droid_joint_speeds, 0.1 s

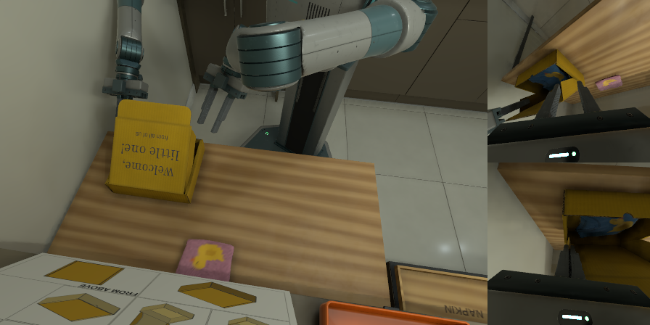R joints 49 71 -69 120 -140 30 42, 636 -299 125, 71 43 -56, -46 88 9, 3. L joints 105 -11 -115 130 -123 93 149, 454 -88 162, 67 0 -74, -4 100 -4, 43. Torso joints 702. Base. Camera 814 342 835, -41 -33 -85, -63 77 1

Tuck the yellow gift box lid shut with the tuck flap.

[-0.10, 0.02, 0.04, -0.01, -0.11, -0.11, 0.07, 0.96, 0.15, 0.47, 0.15, -0.01, 0.19, -0.57, -0.81, 0.63, 0.000, 0.000, 0.000, 0.00]
